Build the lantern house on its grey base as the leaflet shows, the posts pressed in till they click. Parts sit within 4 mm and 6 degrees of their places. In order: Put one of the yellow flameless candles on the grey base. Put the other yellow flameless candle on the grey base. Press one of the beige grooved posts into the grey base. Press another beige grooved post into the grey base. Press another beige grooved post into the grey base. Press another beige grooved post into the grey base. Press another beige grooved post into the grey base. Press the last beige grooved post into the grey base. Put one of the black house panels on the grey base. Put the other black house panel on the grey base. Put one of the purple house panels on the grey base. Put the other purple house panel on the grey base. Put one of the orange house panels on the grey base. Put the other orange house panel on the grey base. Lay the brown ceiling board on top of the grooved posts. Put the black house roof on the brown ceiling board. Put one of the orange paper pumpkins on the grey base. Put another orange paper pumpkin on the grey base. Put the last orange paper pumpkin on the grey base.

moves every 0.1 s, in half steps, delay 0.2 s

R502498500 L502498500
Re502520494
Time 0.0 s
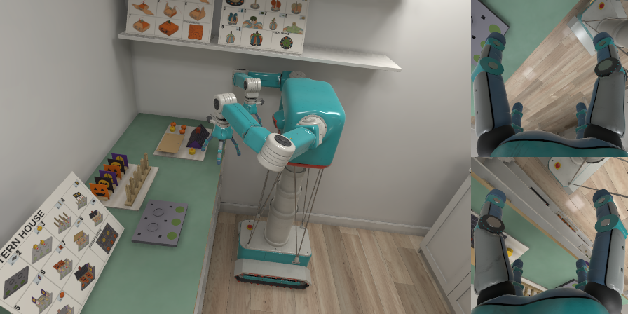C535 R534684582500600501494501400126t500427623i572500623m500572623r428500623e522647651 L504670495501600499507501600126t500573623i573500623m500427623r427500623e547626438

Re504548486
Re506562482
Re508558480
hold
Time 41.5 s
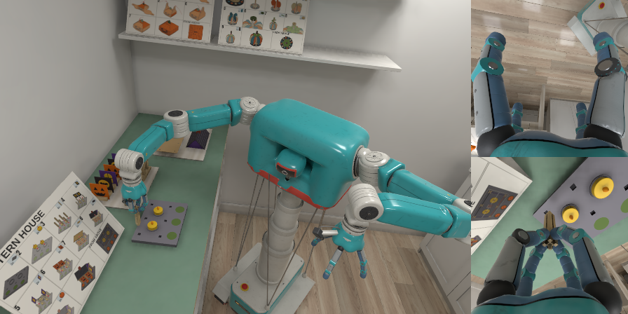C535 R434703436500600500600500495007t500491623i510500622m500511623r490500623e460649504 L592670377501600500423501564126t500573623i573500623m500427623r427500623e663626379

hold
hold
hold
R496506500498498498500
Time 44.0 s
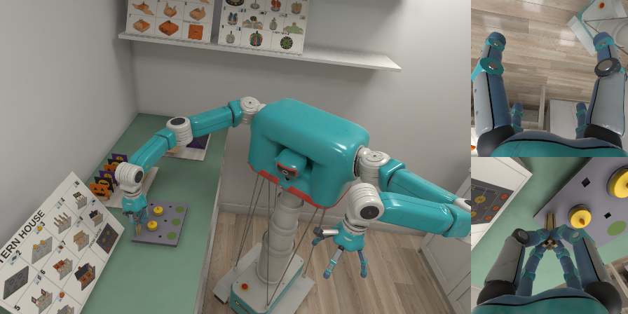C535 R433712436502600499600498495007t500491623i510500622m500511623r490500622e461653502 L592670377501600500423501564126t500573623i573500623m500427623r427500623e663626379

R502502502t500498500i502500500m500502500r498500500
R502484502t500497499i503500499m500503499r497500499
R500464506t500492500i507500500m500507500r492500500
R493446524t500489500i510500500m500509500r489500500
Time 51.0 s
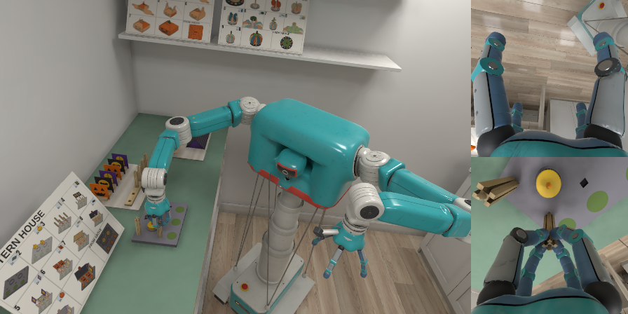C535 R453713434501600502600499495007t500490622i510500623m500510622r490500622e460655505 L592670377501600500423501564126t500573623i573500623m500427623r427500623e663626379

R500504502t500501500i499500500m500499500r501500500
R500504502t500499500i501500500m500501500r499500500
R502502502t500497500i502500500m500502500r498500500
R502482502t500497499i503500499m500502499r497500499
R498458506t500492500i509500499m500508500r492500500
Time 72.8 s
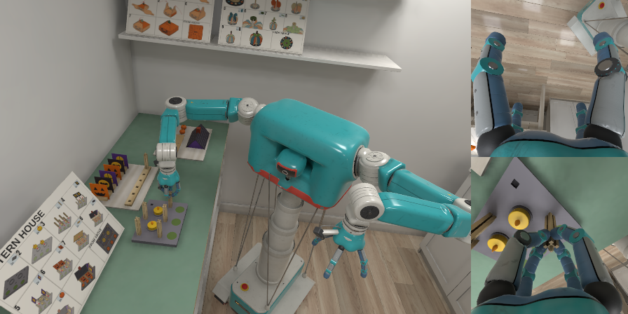C535 R455713474501600504600499495007t500493623i510500622m500513623r490500622e451651544 L592670377501600500423501564126t500573623i573500623m500427623r427500623e663626379

R502526506
hold
hold
R500516506t500516489i478500485m500476485r522500485
R502506506t500499500i499500500m500499500r501500500
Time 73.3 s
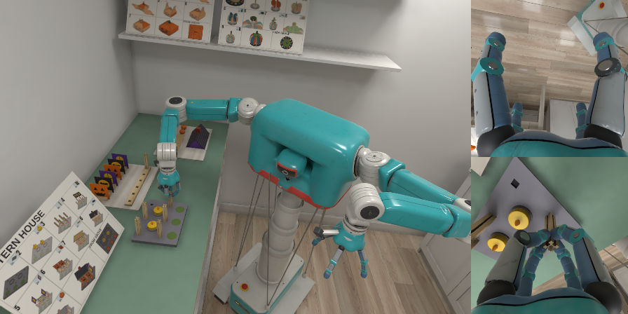C535 R455713474500600503600500495007t500493623i510500622m500513622r490500622e451651544 L592670377501600500423501564126t500573623i573500623m500427623r427500623e663626379

R502504504t500499500i501500500m500501500r499500500
R502502502t500498500i502500500m500502500r498500500
R502484502t500497499i502500499m500503499r497500499
R500462506t500491500i507500500m500507500r492500500
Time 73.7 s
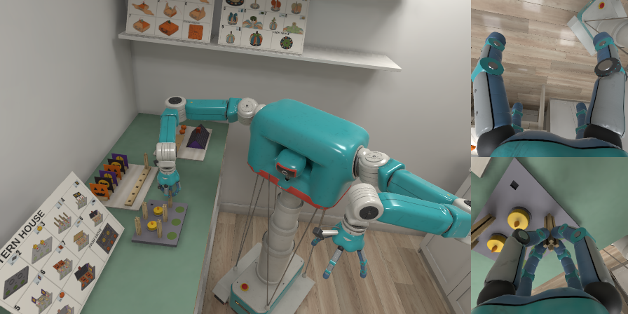C535 R455713475501600504600499495012t500490624i513500623m500515623r488500622e451651544 L592670377501600500423501564126t500573623i573500623m500427623r427500623e663626379

R487446524t500486499i511500500m500510500r488500500
R471448549t500490500i508500501m500506501r492500501
R456464569498500500500t500496500
R448482583498500500500e516458580 Le498500500
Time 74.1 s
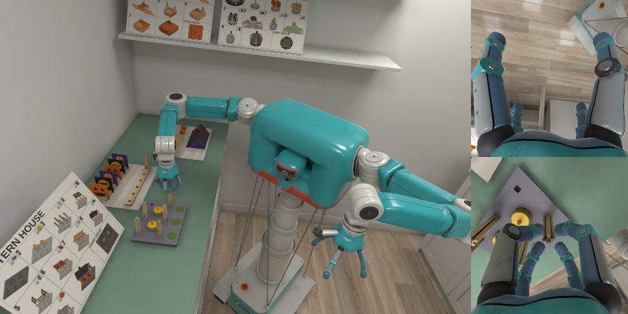C535 R452704479501600504600499495032t500477623i521500623m500522623r478500622e451646550 L592670377501600500423501564126t500573623i573500623m500427623r427500623e663626379

R444486587
R444488589498500502500
R444488589
R444488589498500500500
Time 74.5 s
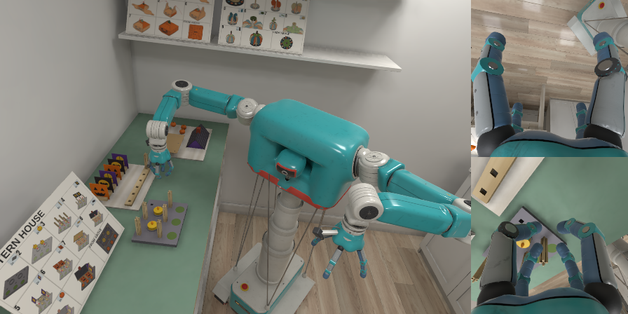C535 R440701497501600503600499495032t500477623i522500623m500523624r477500623e456637566 L592670377501600500423501564126t500573623i573500623m500427623r427500623e663626379

R442486589
R444488589498502502500
R444488589
R444490587
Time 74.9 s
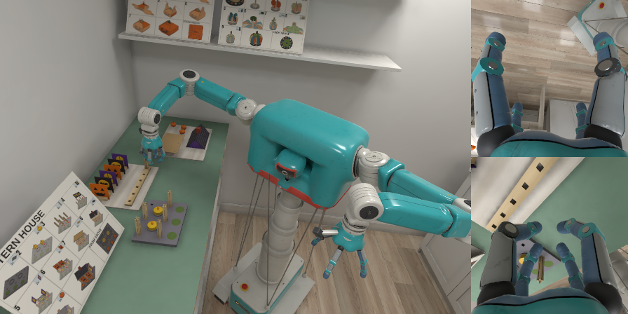C535 R428699517500600501600500494032t500477623i522500623m500523624r477500623e462629578 L592670377501600500423501564126t500573623i573500623m500427623r427500623e663626379

R448500579498500500500
R458514567
R475526541
R492532514
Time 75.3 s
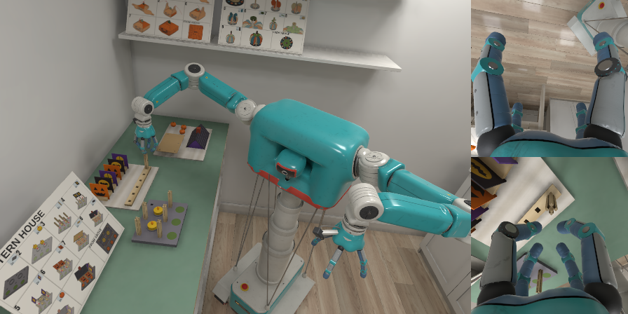C535 R417699533500600500600500494032t500477623i522500623m500523624r477500623e466625582 L592670377501600500423501564126t500573623i573500623m500427623r427500623e663626379

R500522502
hold
hold
R502498500
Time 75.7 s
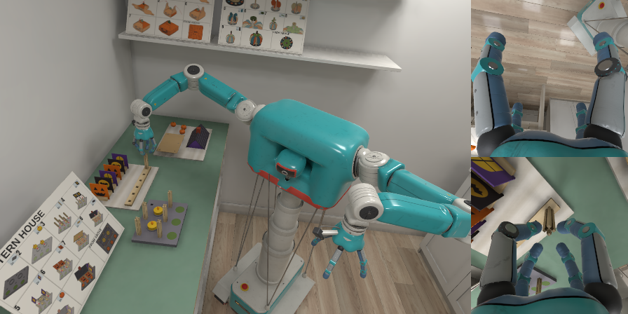C535 R415704535500600500600500494032t500477623i522500623m500523624r477500623e465627582 L592670377501600500423501564126t500573623i573500623m500427623r427500623e663626379

R500500500t500504500i496500500m500495499r503500500
R500512500t500505500i495500500m500494499r504500500
R502526502t500505500i495500500m500494500r504500500
R502532500t500505500i494500500m500495500r504500500
R502526500t500505500i494500500m500495500r504500500
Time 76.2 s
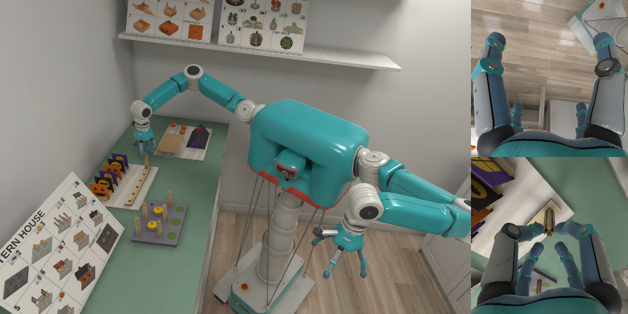C535 R415707535500600500600500494023t500482623i518500623m500518623r480500623e465628582 L592670377501600500423501564126t500573623i573500623m500427623r427500623e663626379

R500514502t500505500i494500500m500495500r504500500
Rt500505500i494500500m500495500r505500500
Rt500505500i494500500m500495500r505500500
Rt500500499m500499500r505500500
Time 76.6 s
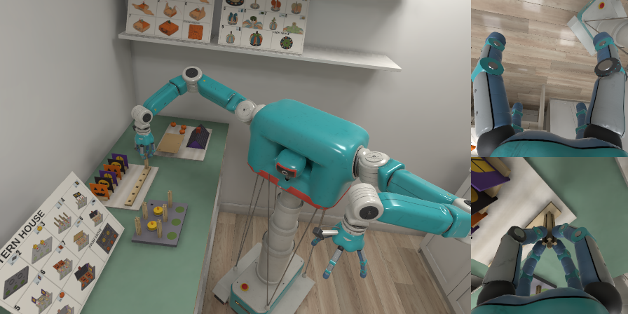C535 R415711535500600500600500494012t500488623i512500624m500513624r485500623e464630581 L592670377501600500423501564126t500573623i573500623m500427623r427500623e663626379

R502498500t500499499i499500499r505500500
Rt500513493i481500489m500482490r516500491
Rt500524485i467500474m500467475r530500477
R500496500t500527481i463500466m500464468r534500469
